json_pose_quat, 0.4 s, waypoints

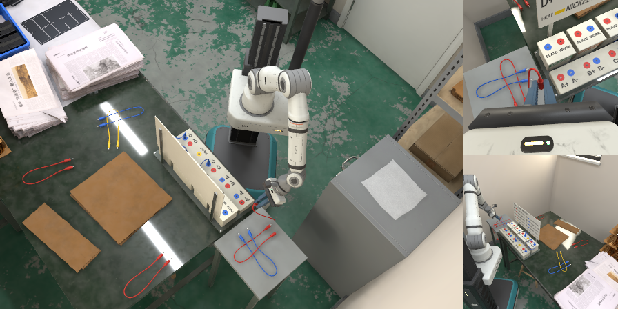R 571 43 157, 25 -52 -82, -90 -43 0, 11. Base. Camera 1343 -178 1888, -50 4 -87, -9 99 10
{"arm": {"position": [0.571, 0.043, 0.157], "rotation": [0.162, 0.805, -0.510, 0.255], "gripper": 0.011}, "base": [0.000, 0.000, 0.000]}

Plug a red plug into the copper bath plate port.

{"arm": {"position": [0.526, -0.009, 0.123], "rotation": [0.298, 0.696, -0.522, 0.392], "gripper": 0.000}}
